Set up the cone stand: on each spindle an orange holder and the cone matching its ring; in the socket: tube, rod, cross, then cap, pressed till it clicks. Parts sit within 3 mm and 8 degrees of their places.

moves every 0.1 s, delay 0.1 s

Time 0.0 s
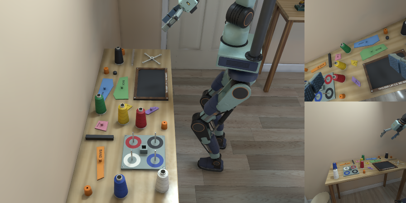C542 R513662559431571487505522597138e628584617

hold
B500501501
B500505503
B499510506
B499515509
B499519512
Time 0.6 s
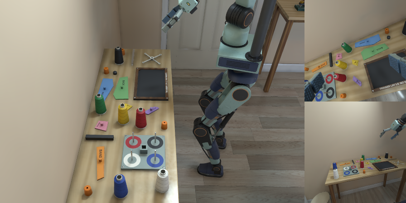C542 R513662556431571486504523597138e627584615

B499523515
B498526517
B498530519
B498532521
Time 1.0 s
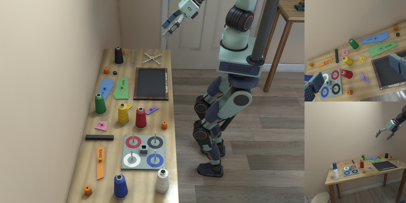C542 R513662539432571483499522597138e624584603

B497534522
B497536523
B497536523
B497536523
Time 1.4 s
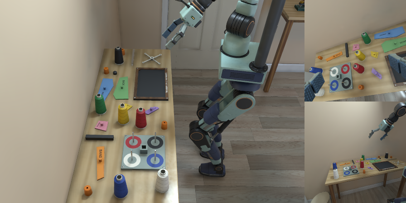C542 R514662520433571479493522597138e621584592

B497536523
B498536523
B498534522
B498532521
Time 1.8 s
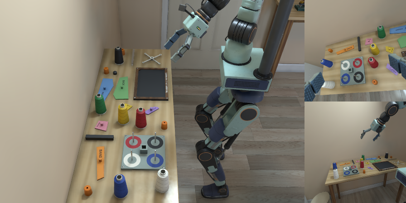C542 R517662497435571474487522597138e618584576

B498528519
B498525516
B498521513
B499517511
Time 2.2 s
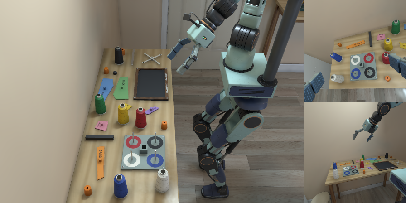C542 R521662477437571470481522596138e617584561

B500513508
B500509505
hold
hold
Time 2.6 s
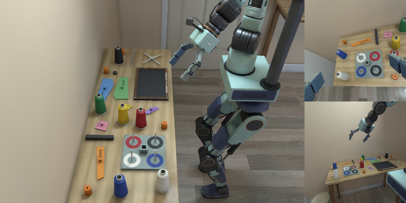C542 R522662470437572469479522595138e617584557

hold
hold
hold
R495509501500501500460
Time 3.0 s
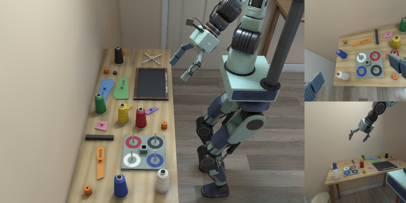C542 R522662470437571469479522595138e617584557

R489520503501503499460
R484531505502507498460
R481539507503510497460
R482544508503513496460
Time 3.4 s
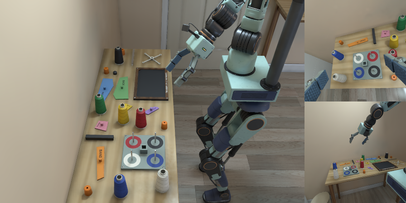C542 R518670471437573474484521596118e614582551

R484547509504515496460
R487548511504515496461
R490549511504515496500
R494548512504515496500
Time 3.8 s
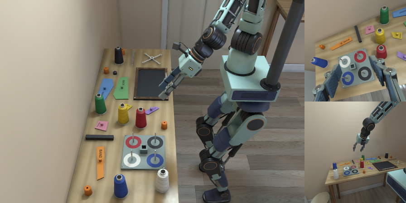C542 R511691475438578491506516599060e600582533

R498549513504515496500
R502550515504515496500
R506549515503514496500
R510548516504515496500e478520462
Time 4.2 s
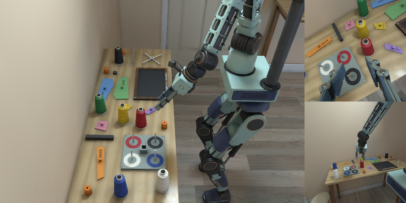C542 R509713481444582510529509595050e586588516

R513547515504514496500
R515543514503511496500
R514537514502509497500
R512527511
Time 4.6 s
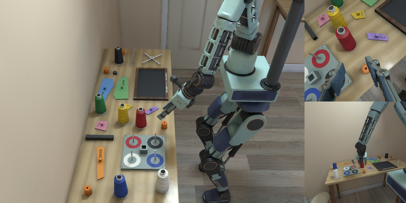C542 R515733487452584525548501588050e577597500

R509518506
R505509503
hold
hold
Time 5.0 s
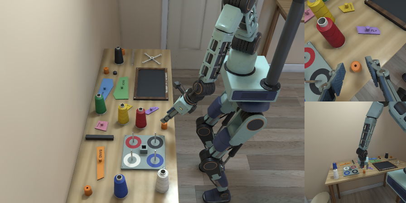C542 R519742491454585528552500586050e575602494

hold
R498510499
R497521499
R496525500500500499500
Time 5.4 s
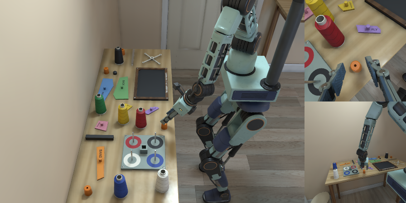C542 R518747491455585528552500586050e573605491

R496521500
R496516501
R498512501
R499508501
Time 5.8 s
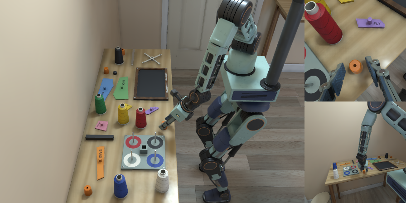C542 R516754491455585527552499586050e570611486

R498506501
R499504500
hold
R500500500
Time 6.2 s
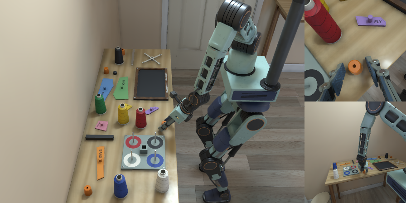C542 R516756491455585527552500586050e570613484

R500500500500500500460
R500500500500500500460
R500500500500500500460
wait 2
R500500500500500500460
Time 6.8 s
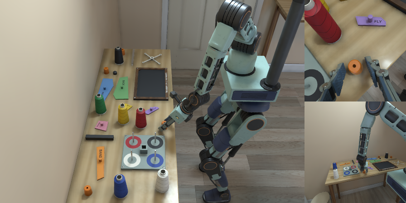C542 R516756491455585527552500586044e570613484

R500500500500500500467
hold
hold
hold
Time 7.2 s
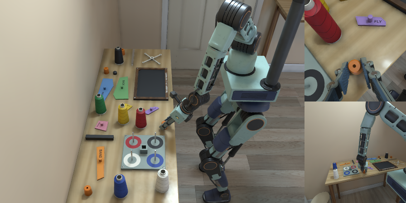C542 R516756491455585527552500586028e570613484

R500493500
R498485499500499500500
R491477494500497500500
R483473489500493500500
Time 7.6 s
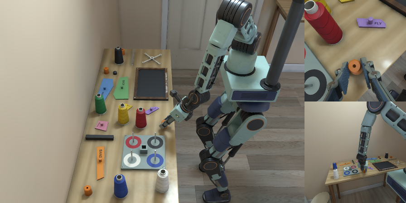C542 R515752491455585527551500586028e570608489

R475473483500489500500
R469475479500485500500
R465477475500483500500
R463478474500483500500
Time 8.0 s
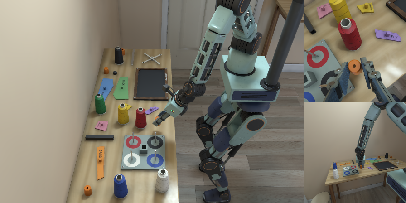C542 R506741484451585520537500593028e570604496

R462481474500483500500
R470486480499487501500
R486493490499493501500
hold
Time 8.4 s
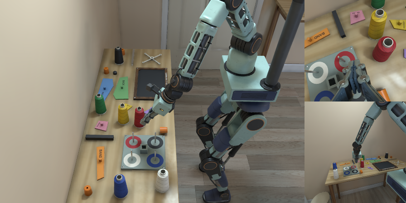C542 R490733474448585508515500599000e565602502

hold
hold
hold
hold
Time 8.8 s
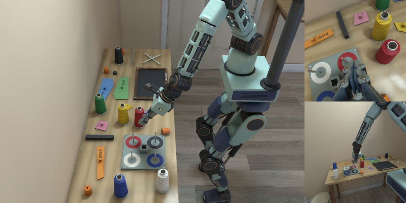C542 R490733473448585507513500599000e566602502

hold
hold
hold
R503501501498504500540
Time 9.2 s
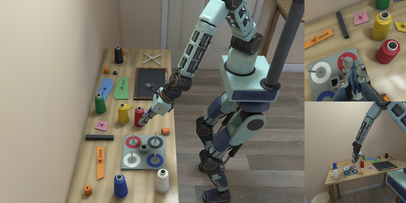C542 R490733473447585507513500599000e566602502

R507502503496508499540
R508502503494512499540
R507502503493515500540
R507502503493516500531
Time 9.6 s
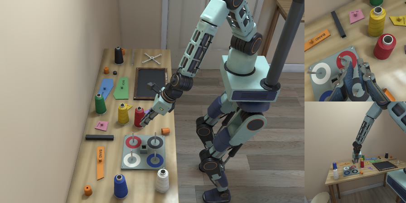C542 R492733474449586508526507596026e567602501

R507502503492516499500
R506502503492517499500
R506502503492517499500
R507502502492517499500
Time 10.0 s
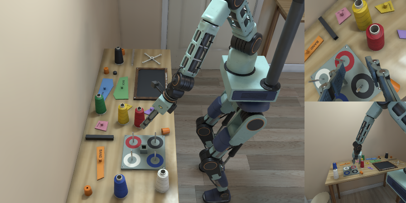C542 R495734476452587510549518585050e567601501

R507502502492517499500
R506502502492516499500
R506502502492516499500
R506502502492516500500
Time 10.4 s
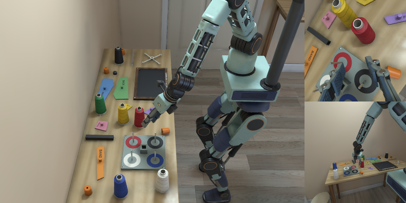C542 R498735476455589510567525570050e568601501

R506502502492517500500
R506502502492517499500
R506502503492516499500
R506502503492516499500
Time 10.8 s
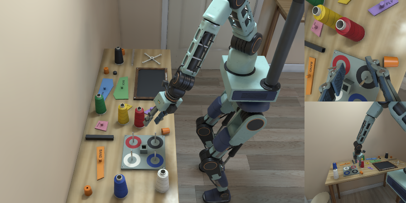C542 R500736477459591510582532547050e568601501

R506501502492517499500
R506501502492517499500
R506502502492516499500
R506502502492516500500
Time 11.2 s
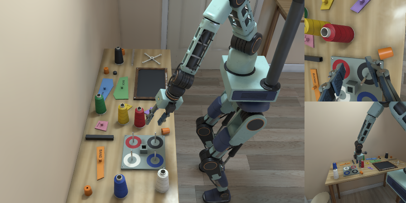C542 R503737478463592508592536517050e569600503

R506502502492517500500
R507502502492517499500
R506502502492516499500
R506502503492516499500
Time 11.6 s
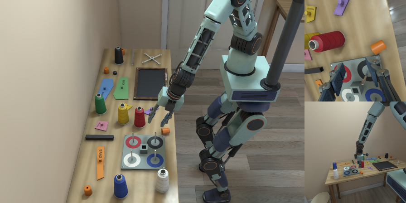C542 R506737479465594506593535489050e570599503

R506502502492516499500
R506501502492517499500
R506501502492517500500
R506502502492516500500
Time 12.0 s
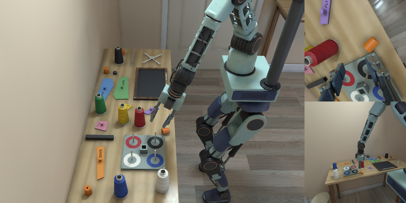C542 R508738480467594503588532465050e571598503

R507502502492516499500
R506502502492517499500
R506502502492517499500
R506502502492516499500
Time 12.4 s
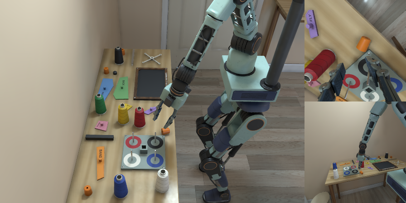C542 R511739481468595499576525441050e573597503

R506501502492516499500
R506501502492517499500
R506502502492517500500
R506502503492516500500
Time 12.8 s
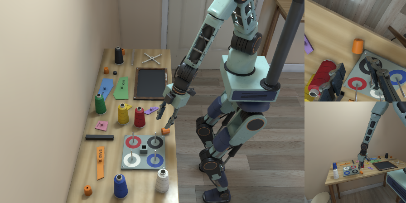C542 R513739482469595495559516421050e574597504

R507502502492516499500
R507502503492516499500
R508503503493514499500
R511503504496509500500
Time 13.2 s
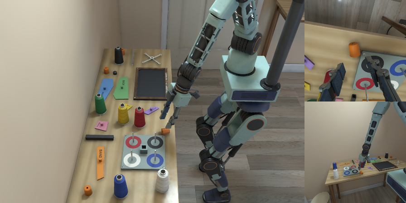C542 R517740483468594491535503406050e575596504

R513503505498504500500
R509502503
hold
R500501500500500500500
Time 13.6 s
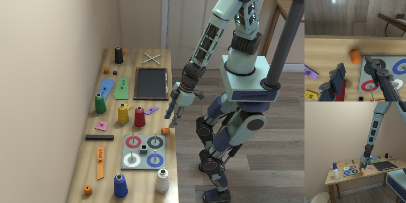C542 R521741485467594490529500404050e577596504

hold
hold
R498510498
R496520497
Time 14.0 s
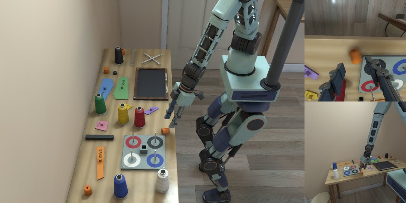C542 R521742485467594490529500404050e577596503

R495525498500499500500
R496522499
R497516500
R498511499
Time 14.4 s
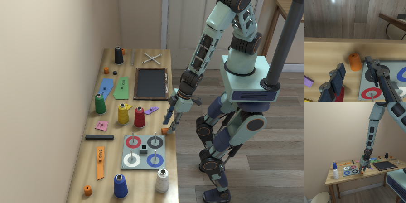C542 R519751484467594490530500405050e570603497

R499509499
R499507499
R500504500
hold
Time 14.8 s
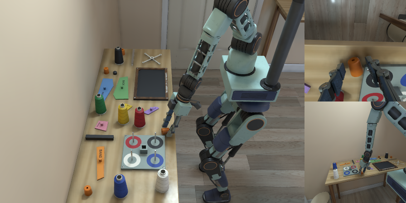C542 R518755483467594490530500405050e568606494

hold
R500500500500500500460
R500500500500500500460
R500500500500500500460
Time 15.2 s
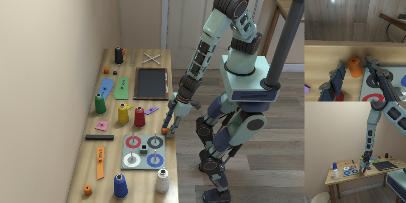C542 R518756483467594490530500405049e567606494

R500500500500500500460
hold
hold
hold
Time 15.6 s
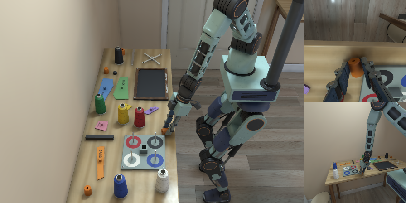C542 R518756483467594490530500405029e567606494

hold
R499492499
R499484499501499500500
R499482498505495499500
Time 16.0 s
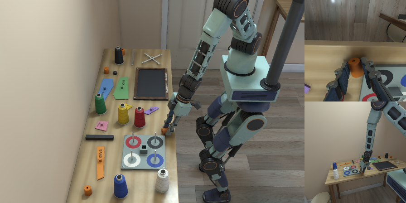C542 R518753483467594490530500405029e569604496

R498486497510491498500
R497489496514489497500
R498491497515489497500
R498493497515488497500
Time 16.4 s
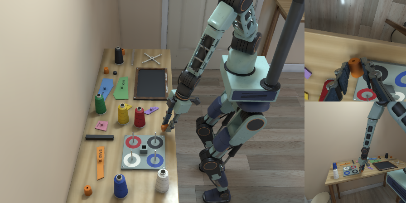C542 R517747482471596501543513411029e574602495

R498494497515488498500
R497494497514488498500
R498494497514488497500
R498495496515488497500
